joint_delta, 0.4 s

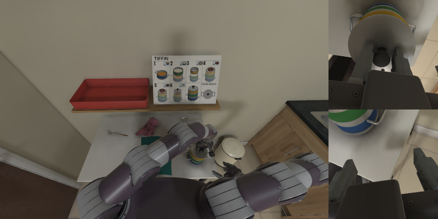R joints 74 76 11 107 -93 -43 -20, 271 -372 75, 60 39 -70, 54 -84 -1, 94. L joints -54 70 9 55 -1 46 56, 369 -244 156, 1 0 -100, 1 -100 0, 33. Torso joints 819. Base. Head 0 48. Camera 17 -3 944, 67 0 -74, 0 -100 0

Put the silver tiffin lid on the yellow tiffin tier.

R499543515485427435480500 L501514504496501491499499 T499 B500500500
